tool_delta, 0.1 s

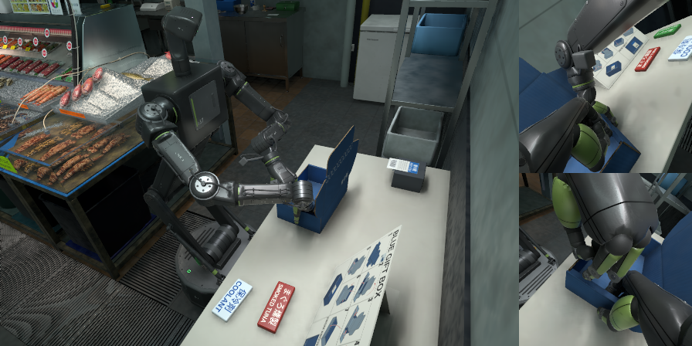R 79 842 822, -21 98 -5, 49 15 86, 5, tips 16 38 123, 22 58 125, 4 58 124, -12 57 121, -28 56 109. L 34 775 859, 11 98 -15, -57 18 80, 0, tips 21 -44 80, 17 -47 124, 6 -44 74, -10 -40 66, -23 -38 59. Base. Camera 870, -4 60 80, 100 7 0

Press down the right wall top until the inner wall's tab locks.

R500500503499501500495t500505499i500497500m500499500r500499500l500500500 L496502492497499500500t501500500i499495502m500500500r500500501l500500500 B500500500
